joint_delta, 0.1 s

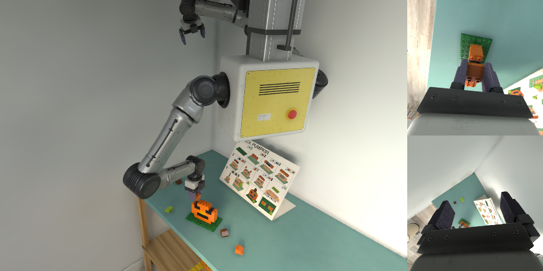R joints 125 -12 -94 55 93 -104 60, 548 118 806, 45 -27 -85, -2 -95 30, 94. L joints -22 43 -42 124 13 -78 94, 141 226 130, 0 0 -100, 65 -76 0, 31. Torso joints 597. Base. Camera -818 513 947, 85 -29 -44, -31 -95 2

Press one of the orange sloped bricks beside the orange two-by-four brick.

L501499500498500501498470 B500500500
